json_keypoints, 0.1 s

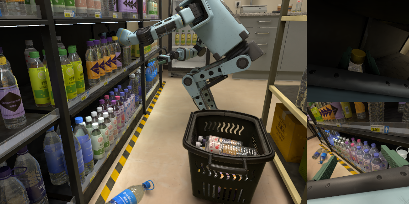R 462 81 521, 48 86 -18, 87 -49 1, 110. L 864 209 738, 90 -43 4, -43 -90 1, 31. Base. Camera -238 1695 843, 38 -85 -35, -92 -40 -2
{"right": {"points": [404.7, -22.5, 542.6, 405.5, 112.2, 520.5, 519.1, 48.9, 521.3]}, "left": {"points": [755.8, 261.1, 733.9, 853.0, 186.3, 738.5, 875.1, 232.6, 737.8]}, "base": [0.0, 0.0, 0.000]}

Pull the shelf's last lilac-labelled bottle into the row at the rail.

{"right": {"points": [404.6, -22.5, 542.6, 405.7, 112.2, 520.6, 519.1, 48.6, 521.3]}, "left": {"points": [755.8, 261.0, 735.6, 859.7, 200.2, 739.3, 868.3, 218.3, 739.0]}, "base": [-0.1, 0.0, 0.000]}
